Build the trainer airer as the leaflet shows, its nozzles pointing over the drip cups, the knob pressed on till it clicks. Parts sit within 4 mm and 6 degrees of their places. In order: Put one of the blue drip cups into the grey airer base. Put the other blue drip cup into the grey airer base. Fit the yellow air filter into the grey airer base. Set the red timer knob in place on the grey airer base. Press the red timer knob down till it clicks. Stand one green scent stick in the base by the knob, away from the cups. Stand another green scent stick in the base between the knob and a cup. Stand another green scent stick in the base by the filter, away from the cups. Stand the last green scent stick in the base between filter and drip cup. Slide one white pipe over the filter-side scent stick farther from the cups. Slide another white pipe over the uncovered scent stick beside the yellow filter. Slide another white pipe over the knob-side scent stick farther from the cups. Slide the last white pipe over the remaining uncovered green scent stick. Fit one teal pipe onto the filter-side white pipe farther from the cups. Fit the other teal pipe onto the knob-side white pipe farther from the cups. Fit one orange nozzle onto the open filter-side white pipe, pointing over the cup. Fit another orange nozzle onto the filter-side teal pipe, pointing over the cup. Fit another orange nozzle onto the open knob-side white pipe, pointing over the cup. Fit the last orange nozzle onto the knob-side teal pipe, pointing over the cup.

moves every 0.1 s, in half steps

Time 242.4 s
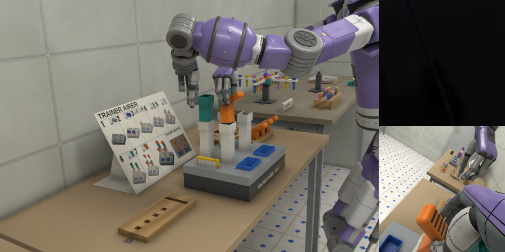C515 R529562561504599485446490417032t515523624i523571625m506571625r490542556e581535647 L499553519500600500497500400020t515471624i523436626m506436625r490460566e565520492

R499502504
R499502504503500501500
R501506497507500502500
R503512489514500504500
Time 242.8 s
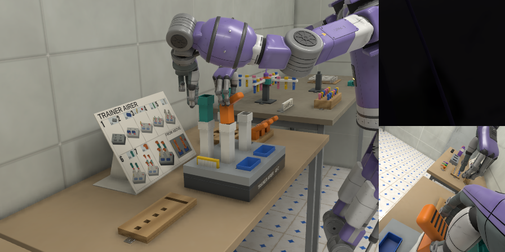C515 R529564561503599488446492416032t515523624i523571625m506571625r490542556e581535647 L499553519500600500497500400020t515471624i523436626m506436625r490460566e565520492

R505518482521500506500
R506520479521500508500
R504518486514500506500
R503514495
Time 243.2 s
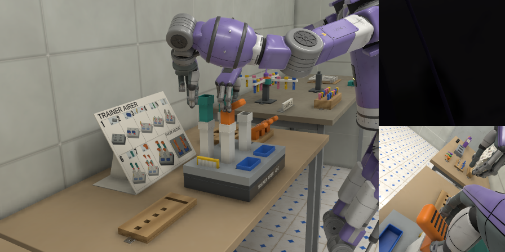C515 R529567558499600501446500416032t515523624i523571625m506571625r490542556e579533642 L499553519500600500497500400020t515471624i523436626m506436625r490460566e565520492

R500512500
R500510500
R500504500
hold
hold
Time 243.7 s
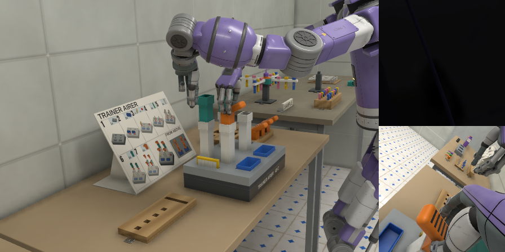C515 R530569558499600501446500416032t515523624i523571625m506571625r490542556e579534642 L499553519500600500497500400020t515471624i523436626m506436625r490460566e565520492

Rt501514497i499492499m500493498
Rt500499500i500499500m500499500
Ri500501500m500501500
Rt500499500i500502500m500502500
Rt500499500i500503500m500503500
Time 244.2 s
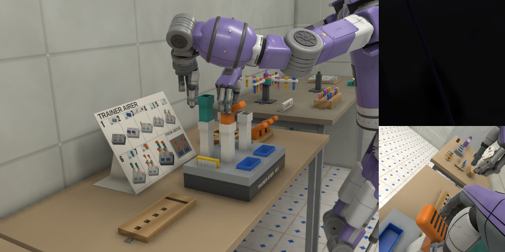C515 R530569558499600501446500416037t514521624i523573626m506573625r490542556e579534642 L499553519500600500497500400020t515471624i523436626m506436625r490460566e565520492

Rt500498500i500503500m500503500
Rt500495500i500504500m500504500r500499504
Rt501497500i500502500m500502500r500498506
Ri500501500m500501500r500498506
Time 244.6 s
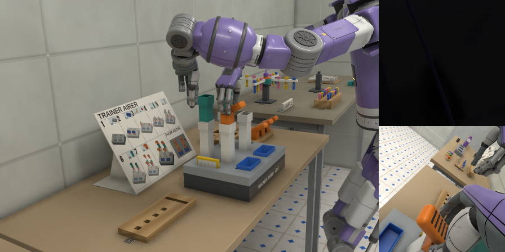C515 R530569558499600501446500416044t515517624i523576626m506576625r490541560e579534642 L499553519500600500497500400020t515471624i523436626m506436625r490460566e565520492

Rr500499506
hold
Rr500500503
R500488500
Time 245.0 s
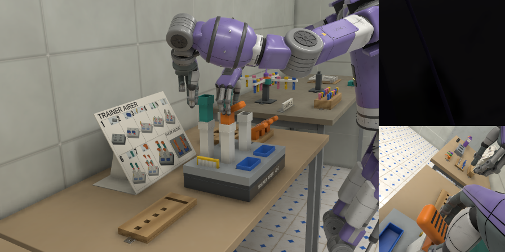C515 R530569558499600501446500416044t515517624i524576626m506576625r490540565e579534642 L499553519500600500497500400020t515471624i523436626m506436625r490460566e565520492

R500468500
R504440505e487464506
R511414513
R524426537
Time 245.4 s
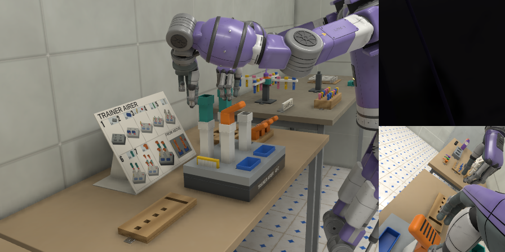C515 R531555560498600500446499416044t515517624i524576626m506576625r490540566e577528644 L499553519500600500497500400020t515471624i523436626m506436625r490460566e565520492

R545480570
R559526595
R563548602
R563554600
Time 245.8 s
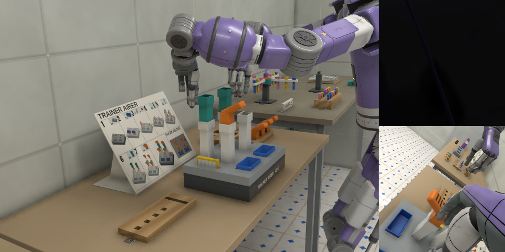C515 R543560578498600500446499416044t515517624i524576626m506576625r490540566e585532661 L499553519500600500497500400020t515471624i523436626m506436625r490460566e565520492

R562556598
R561556602501500497500e585518597
R555556602
R549556604
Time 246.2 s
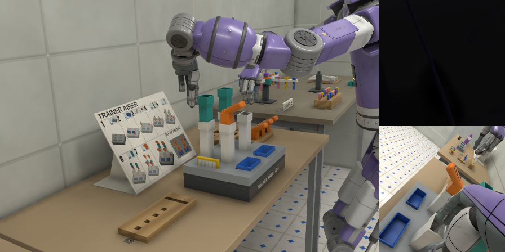C515 R555571599499600501446500416044t515517624i524576626m506576625r490540566e602536680 L499553519500600500497500400020t515471624i523436626m506436625r490460566e565520492

R544556608
R538554608
R535556611
R528554611499500498500
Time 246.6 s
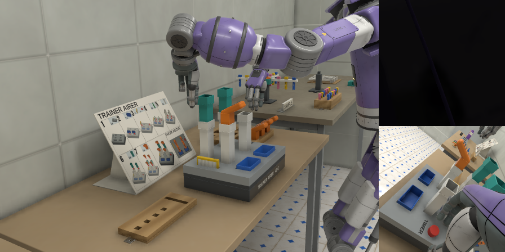C515 R563582622499600500446500416044t515517624i524576626m506576625r490540566e623535695 L499553519500600500497500400020t515471624i523436626m506436625r490460566e565520492

R524556616
R517554614
R516556617
R515552615
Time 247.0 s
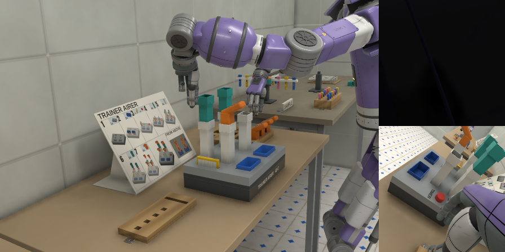C515 R567594645499600500446499416044t515517624i524576626m506576625r490540566e639529701 L499553519500600500497500400020t515471624i523436626m506436625r490460566e565520492

R516552610
R512552593
R508554565
R504554534e494512495
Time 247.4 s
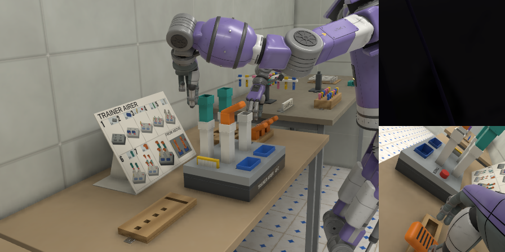C515 R569604662499600500446499416044t515517624i524576626m506576625r490540566e645527703 L499553519500600500497500400020t515471624i523436626m506436625r490460566e565520492

R502556512
R501556502
R501550497
R499534498
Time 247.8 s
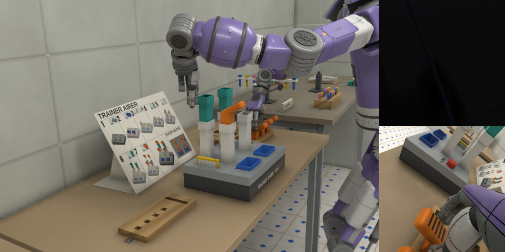C515 R569615663499600500446500416044t515517624i524576626m506576625r490540566e643532701 L499553519500600500497500400020t515471624i523436626m506436625r490460566e565520492

hold
R500504500
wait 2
Rt500505500i500495500m500495500
hold
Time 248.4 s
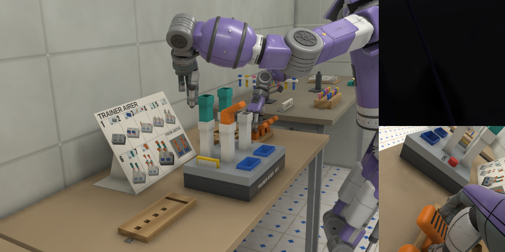C515 R569616663499600500446500416040t515519624i524574626m506574625r490540566e643533700 L499553519500600500497500400020t515471624i523436626m506436625r490460566e565519492

Rt500505500i500495500m500495500
Rt500505500i500494500m500495500
Rt500504499i500497499m500498499
Rt501515496i499493498m500493497r500500498
Rt502526493i499489497m500489496r500500497
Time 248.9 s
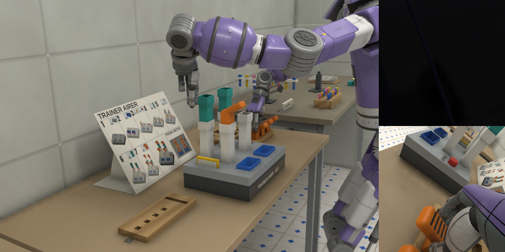C515 R569616663499600500446500416034t515521624i524570625m506571625r490540565e643533700 L499553519500600500497500400020t515471624i523436626m506436625r490460566e565520492

Rt502529491i498487496m499487495
R500488500i499486497r500500497
R500464500i498485496m499486495r500500497
R495432497m500486496
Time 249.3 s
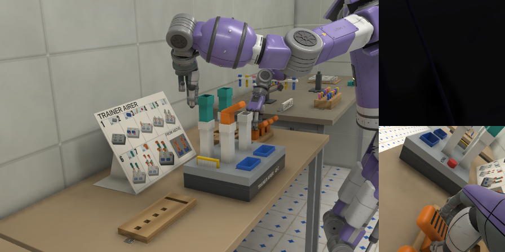C515 R569613663499600500446500416032t515523624i524570625m506571625r490540561e643531701 L499553519500600500497500400020t515471624i523436626m506436625r490460566e565520492

R492400494499500498500r500500497
R478384482
R458386465497500499500i499485496r500501497
R435398447
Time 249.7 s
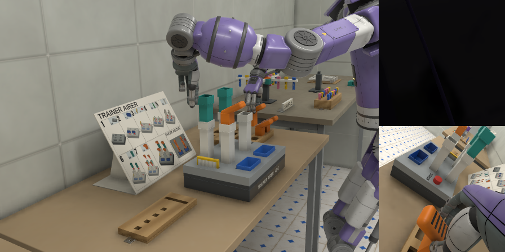C515 R564591659500600500446500416032t515523624i523570625m506570625r490540558e643525703 L499553519500600500497500400020t515471624i523436626m506436625r490460566e565519492

R419420435495500497500e419512483
R410432426m499486495r500501499e401516472
R407438424495500497500e396512463
R407436424496500499500
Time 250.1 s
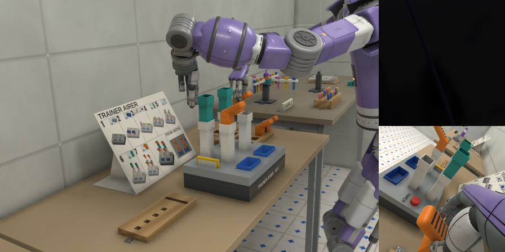C515 R547576645502600497446498416032t515523624i524570625m506571625r490542556e624527698 L499553519500600500497500400020t515471624i523436626m506436625r490460566e565519492

R407438424496500499500t503528491r499501499
R409440424496500499500
R406438420496500499500
R406436420496500499500
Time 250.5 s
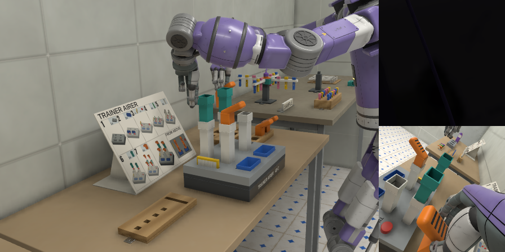C515 R528563629503600494446496416032t515523624i524570625m506570625r489543556e602526686 L499553519500600500497500400020t515471624i523436626m506436625r490460566e565519492

R407438422496500499500
R416438419496500499500
R428436409496500501500e426454412
R447436397496502501500e441454418
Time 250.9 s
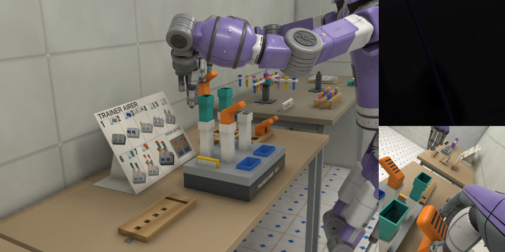C515 R510550611505599490446494416032t515523624i524570625m506570625r489543556e584519667 L499553519500600500497500400020t515471624i523436626m506436625r490460566e565519492

R469440388496502501500e453460424
R493444383496500499500e466468433
R512446379496500499500e475472441
R523456386496500501500e482478449
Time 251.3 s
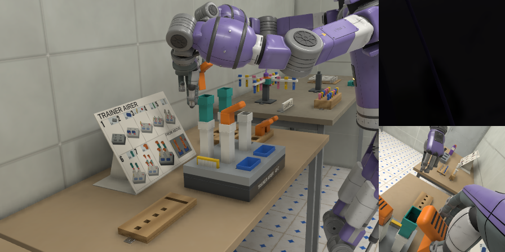C515 R507538588505599488446493416032t515523624i524570625m506570625r489543556e576511653 L499553519500600500497500400020t515471624i523436626m506436625r490460566e565520492

R525466394496500501500e485482452
R520488423
R511518455497500499500
R504530486
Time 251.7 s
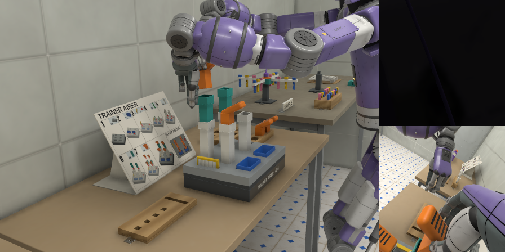C515 R511536570505599486446491416032t515523624i524570625m506570625r489543556e574510645 L499553519500600500497500400020t515471624i523436626m506436625r490460566e565519492

hold
R501504502
hold
hold
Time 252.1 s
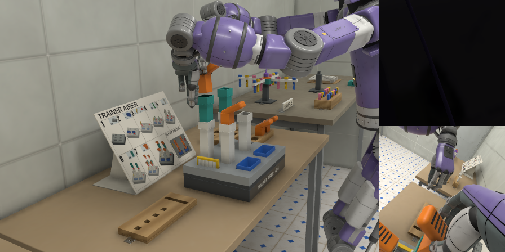C515 R512538570505599486446491416032t515523624i524570625m506570625r489543556e574511645 L499553519500600500497500400020t515471624i523436626m506436625r490460566e565519492

R501504502499502504500
R503508503500502506500
R503512503
R503512501
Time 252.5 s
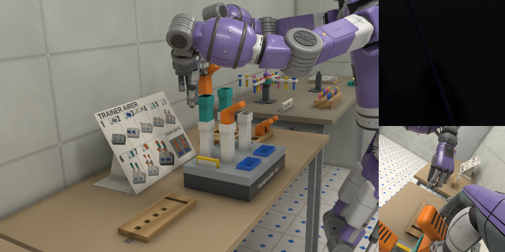C515 R512539571502599486445489417032t515523624i524570625m506570625r489543556e575513647 L499553519500600500497500400020t515471624i523436626m506436625r490460566e565519492

R501510502
R499504504
R497500505
R499502504
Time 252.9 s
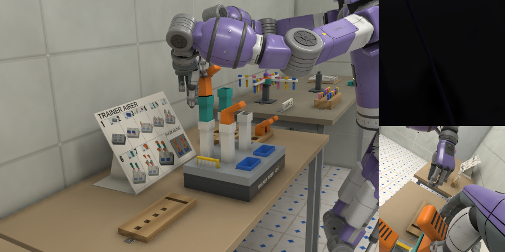C515 R512541571503599486445489417032t515523624i524570625m506570625r489543556e575514648 L499553519500600500497500400020t515471624i523436626m506436625r490460566e565519492

R501506497507500502500
R503512489514500504500
R506516479519500507500
R508522479521502508500
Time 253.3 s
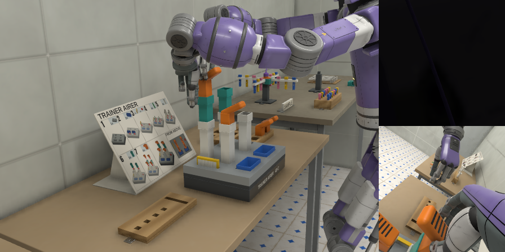C515 R512543570500600494445495416032t515523624i524570625m506570625r489543556e574512645 L499553519500600500497500400020t515471624i523436626m506436625r490460566e565519492

R504518486514500506500
R501514496507500502500
R500512500
R500508500
